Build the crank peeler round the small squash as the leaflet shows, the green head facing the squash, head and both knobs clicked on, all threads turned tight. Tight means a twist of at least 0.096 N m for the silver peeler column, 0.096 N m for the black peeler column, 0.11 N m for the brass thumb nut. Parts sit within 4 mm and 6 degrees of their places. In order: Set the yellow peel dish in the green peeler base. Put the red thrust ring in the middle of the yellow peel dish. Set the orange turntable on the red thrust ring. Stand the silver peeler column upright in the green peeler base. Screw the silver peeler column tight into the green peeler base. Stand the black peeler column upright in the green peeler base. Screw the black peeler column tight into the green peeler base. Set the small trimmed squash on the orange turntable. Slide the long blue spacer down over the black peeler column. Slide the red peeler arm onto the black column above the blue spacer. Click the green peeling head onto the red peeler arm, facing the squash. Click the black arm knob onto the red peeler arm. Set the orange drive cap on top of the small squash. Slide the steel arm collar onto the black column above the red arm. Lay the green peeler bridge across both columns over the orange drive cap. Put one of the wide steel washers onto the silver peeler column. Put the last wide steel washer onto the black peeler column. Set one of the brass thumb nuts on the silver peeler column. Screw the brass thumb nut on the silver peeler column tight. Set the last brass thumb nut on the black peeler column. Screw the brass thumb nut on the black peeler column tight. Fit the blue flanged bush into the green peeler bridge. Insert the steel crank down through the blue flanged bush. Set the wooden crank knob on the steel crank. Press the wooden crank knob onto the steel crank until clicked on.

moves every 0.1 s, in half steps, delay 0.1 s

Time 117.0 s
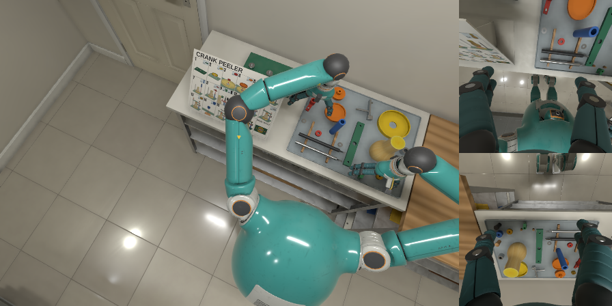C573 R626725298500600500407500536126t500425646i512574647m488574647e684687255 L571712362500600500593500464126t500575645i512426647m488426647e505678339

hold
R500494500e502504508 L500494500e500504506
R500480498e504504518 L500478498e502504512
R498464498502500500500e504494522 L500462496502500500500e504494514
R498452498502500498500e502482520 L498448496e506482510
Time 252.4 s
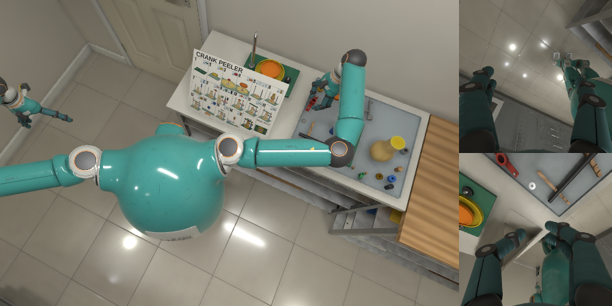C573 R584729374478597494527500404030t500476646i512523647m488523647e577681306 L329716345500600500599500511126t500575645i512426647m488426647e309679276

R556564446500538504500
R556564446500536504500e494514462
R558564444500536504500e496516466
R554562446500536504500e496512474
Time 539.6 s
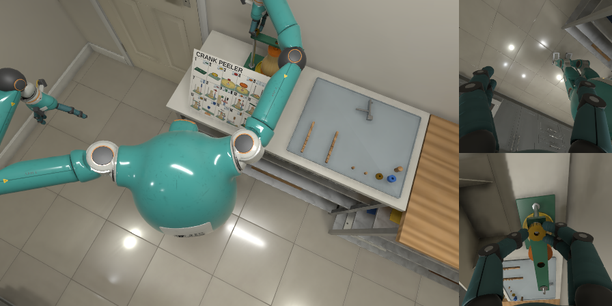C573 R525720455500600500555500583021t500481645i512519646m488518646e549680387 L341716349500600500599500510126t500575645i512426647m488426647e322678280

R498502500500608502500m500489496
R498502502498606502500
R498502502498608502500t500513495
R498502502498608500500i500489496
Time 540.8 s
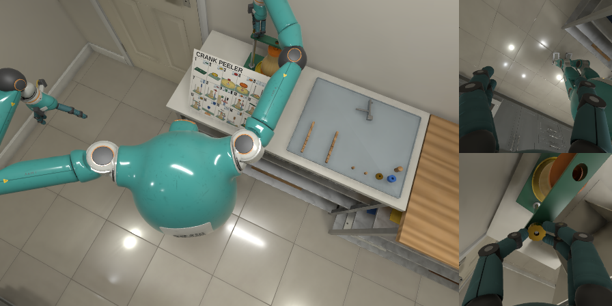C573 R525720456499600501513501401021t500481645i512519646m488518646e548679386 L341716349500600500599500510126t500575645i512426647m488426647e322678280

R502502500500606500500
R502502500498608500500
R502502500498608502500
R502502500500608502500
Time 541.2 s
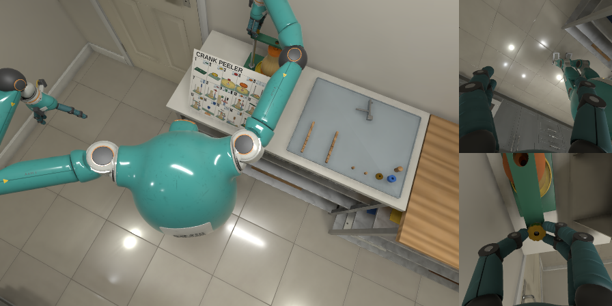C573 R525720456500600501438501422021t500481645i512519646m488518646e549678386 L341716349500600500599500510126t500575645i512426647m488426647e322678280

R502502500500608500500
R502502498498608500500
R500502498498608502500
R500502498500608502500
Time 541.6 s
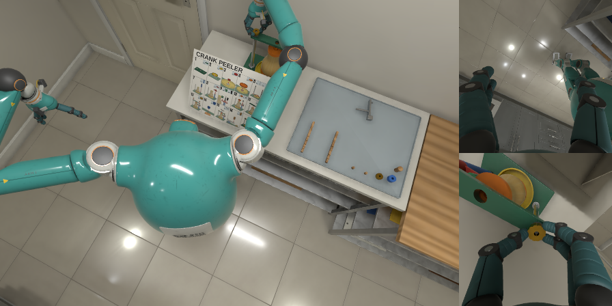C573 R525720455501600501400501491021t500481645i512519646m488518646e549677385 L341716349500600500599500510126t500575645i512426647m488426647e322678280

R500502498500608500500
R500502498498600500500
R500502500498562502500
R500502500500522502500
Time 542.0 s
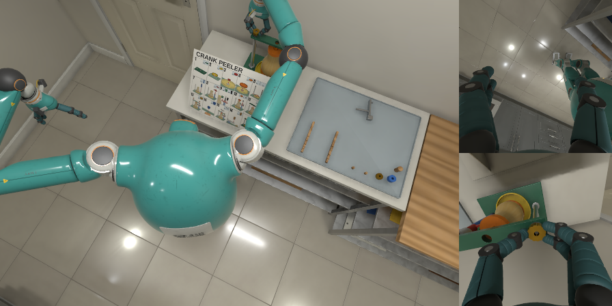C573 R525720455501600501422500563021t500481645i512519646m488518646e549676385 L341716349500600500599500510126t500575645i512426647m488426647e322678280

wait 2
Rt500510497i500492498m500492498
Rt500503499i500497499m500497499
R498500502t500499500i500501500m500501500
R496500502498492500500t500498500i500502500m500502500
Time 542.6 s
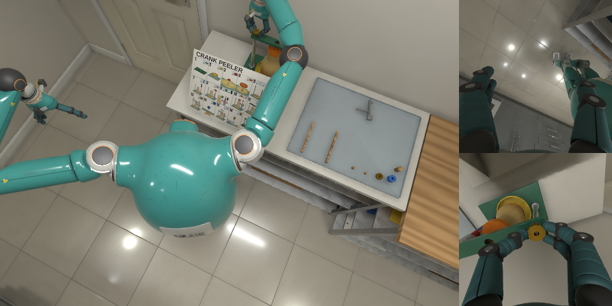C573 R525720455500600501424500565022t500480645i512519646m488519646e549676385 L341716349500600500599500510126t500575645i512426647m488426647e322678280

R496500502498454500500t500497500i500503500m500503500e492496502
R498500500500412500500t500496500i500504500m500504500
R500500500502392500500t500495500i500504500m500506500
R502500500502390500500t500495500i500504501
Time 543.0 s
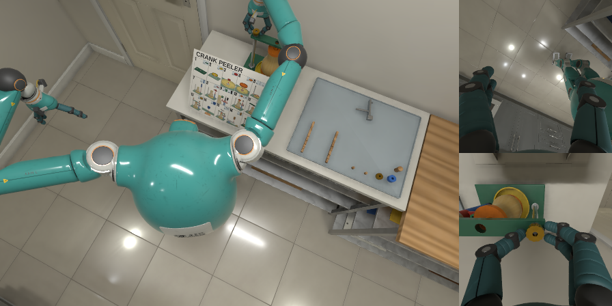C573 R525720455500600500403500526030t500476646i512523646m488522646e548676386 L341716349500600500599500510126t500575645i512426647m488426647e322679280

R502500500502390500500t500497500
R500500500502388500500t500499500
R498500500500388500500i500501500
R500500500500388498500
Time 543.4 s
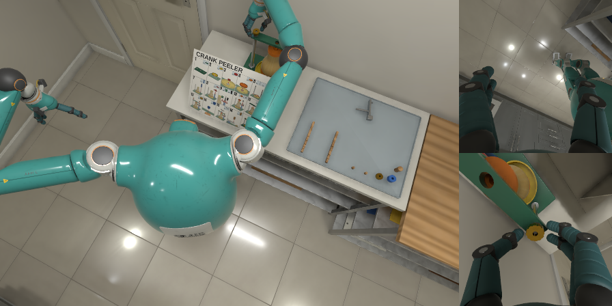C573 R525720455499600501416500446037t500472646i512526647m488526646e549677385 L341716349500600500599500510126t500575645i512426647m488426647e322679280

R500500500502388500500
R500500500502390500500
R500500500502390500500
R500500500500388500500
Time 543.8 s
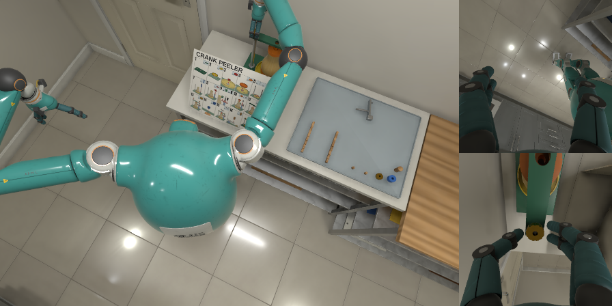C573 R525720455499600501483501401037t500472646i512526647m488526646e549678386 L341716349500600500599500510126t500575645i512426647m488426647e322679280

R500502502500390500500
R500502502502388500500
R500500500502390500500e500498500
R500498500502388500500
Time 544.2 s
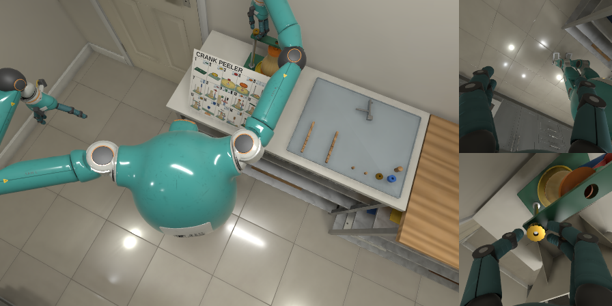C573 R525720455499600500562501421037t500472646i512526647m488526646e549680387 L341716349500600500599500510126t500575645i512426647m488426647e322679280

R500500500502390500500
R500502500500390500500
R500500500500390500500
R500500500502388500500
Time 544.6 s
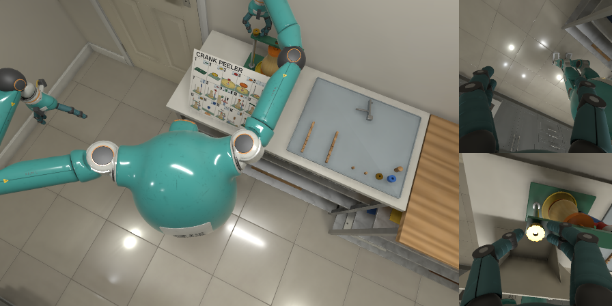C573 R525720455499600499600501493037t500472646i512526647m488526646e548680387 L341716349500600500599500510126t500575645i512426647m488426647e322679280

R500500500502390500500
R500500500502390500500
R500500500502388500500
R500502500500390500500
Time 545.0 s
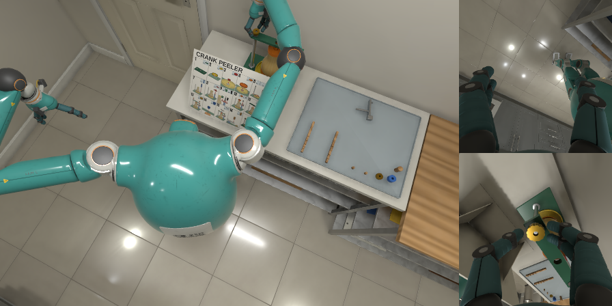C573 R525720455499600499573501569037t500472646i512526647m488526646e548681387 L341716349500600500599500510126t500575645i512426647m488426647e322679280

R500500500500388500500
R500500500502398500500
R500500500502436500500
R500500500500476500500
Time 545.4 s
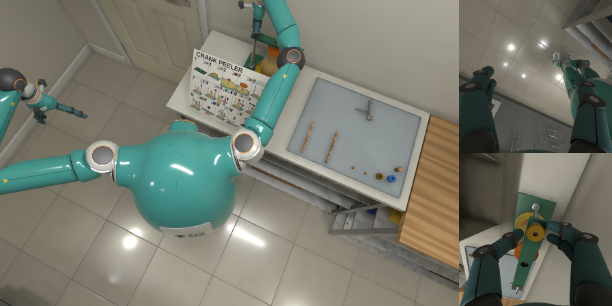C573 R525720455500600500502500600037t500472646i512526647m488526646e548682387 L341716349500600500599500510126t500575645i512426647m488426647e322679280

hold
hold
hold
Rt500505500i500495500m500496500
hold
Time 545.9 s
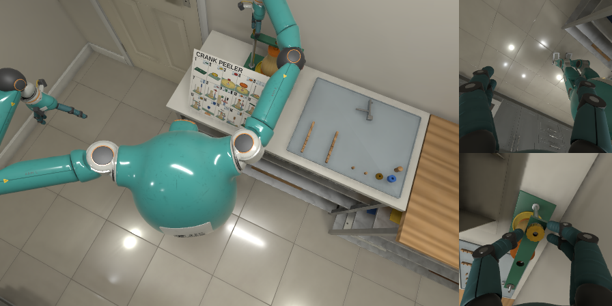C573 R525720455500600499500501600037t500472646i512526647m488526646e548682388 L341716349500600500599500510126t500575645i512426647m488426647e322679280

Rt500505500i500495500m500496500
Rt500505500i500495500m500496500
Rt500505500i500495500m500496500
Rt500500499i500495500m500496500
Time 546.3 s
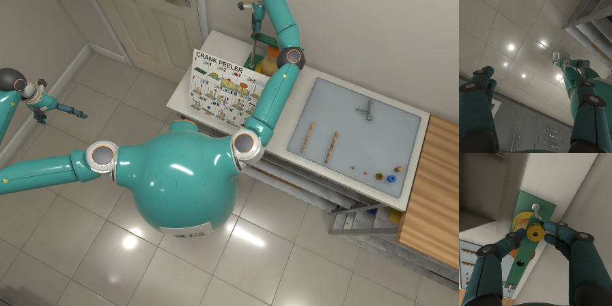C573 R525720455500600499500501600026t500478646i512520647m488521646e548682388 L341716349500600500599500510126t500575645i512426647m488426647e322679280

Rt500499499i500495500m500496500
Rt500503499i500499499m500501500
Rt500510498i500496498m500497499
Rt500516496i500493497m500494498
Rt500517494i500489496m500489496
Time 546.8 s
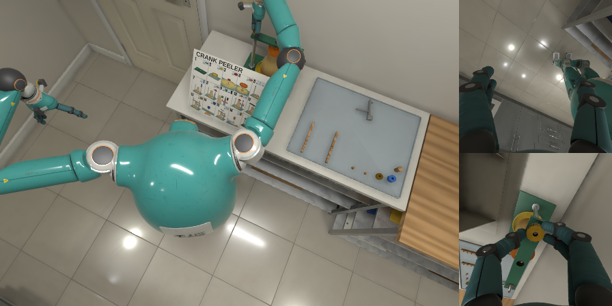C573 R525720455500600499500501600024t500478645i512518646m488519646e548682388 L341716349500600500599500510126t500575645i512426647m488426647e322679280

hold
R500500502500524500500i500488496
R500500502500570500500i500489496e498490498
R500500502500600500500
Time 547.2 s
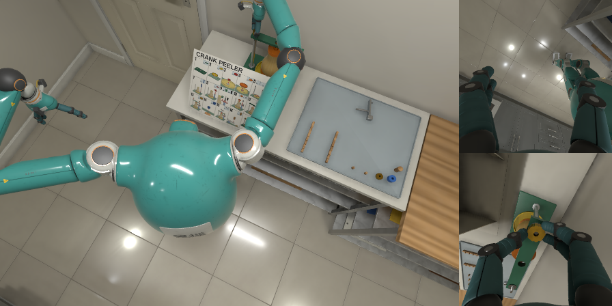C573 R525720455500600499507501600021t500480645i512517646m488519646e548682387 L341716349500600500599500510126t500575645i512426647m488426647e322679280

R502500502498610500500
R502500500498612500500
R502500500498612500500
R502500500500610500500
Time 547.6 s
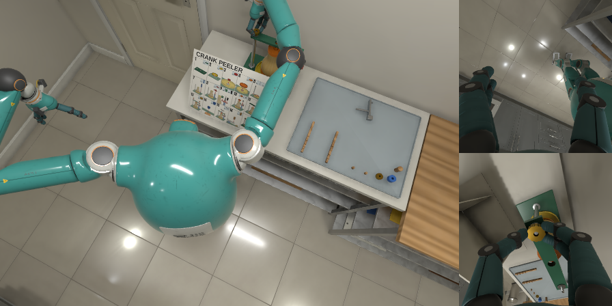C573 R525720455500600499576501565021t500480645i512517646m488519646e548680387 L341716349500600500599500510126t500575645i512426647m488426647e322678280

R502500500500610500500
R500500500498612500500
R500500500498612500500
R500500498498610500500
